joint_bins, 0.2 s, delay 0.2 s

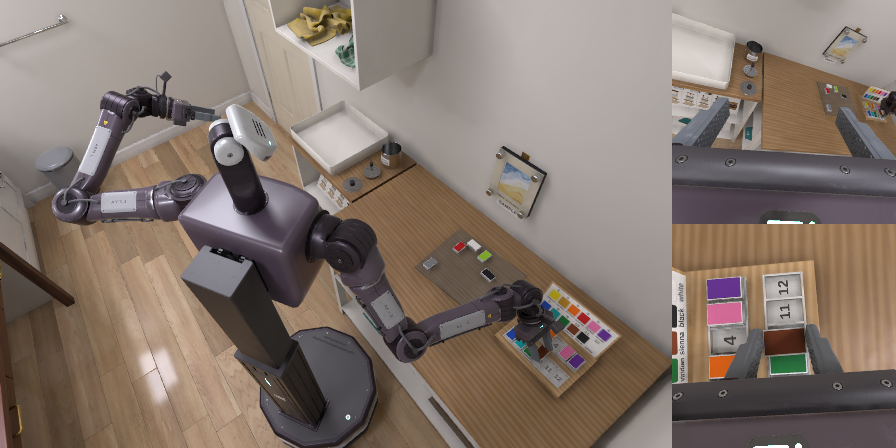R joints -16 28 43 79 5 -81 -103, 206 -732 68, -28 -47 -84, -86 51 0, 44. L joints 87 121 -57 121 -53 54 -78, 371 367 543, 57 -66 -48, -56 -75 36, 110. Torso joints 809. Base. Camera -377 -484 1260, 53 34 -78, 41 -90 -11

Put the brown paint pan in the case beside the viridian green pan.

129 128 125 122 128 133 130 91 128 128 128 128 128 128 128 255 128 128 128 128
